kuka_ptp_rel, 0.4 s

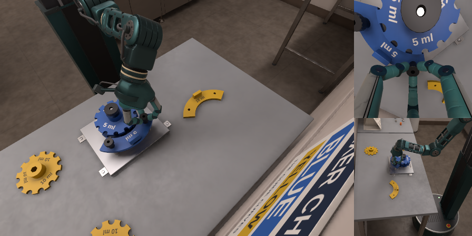R joints 3 19 87 -37 -92 -113, 506 -84 97, 0 1 -100, -26 97 1, 19, tips 0 -17 151, 15 9 151, -16 9 151. Torso joints 825. Base. Camera 811 -195 575, -42 32 -85, 65 76 -3

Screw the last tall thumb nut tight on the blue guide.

PTP_REL {A1 0.41, A2 6.81, A3 -11.27, A4 -1.23, A5 -17.09, A6 28.38}
GRIP(6.3)
SET_thumb({thumb_x 0.0, thumb_y -19.7, thumb_z 10.0})
SET_index({index_x 24.0, index_y 13.0, index_z 14.9})
SET_middle({middle_x -23.7, middle_y 13.8, middle_z 14.9})
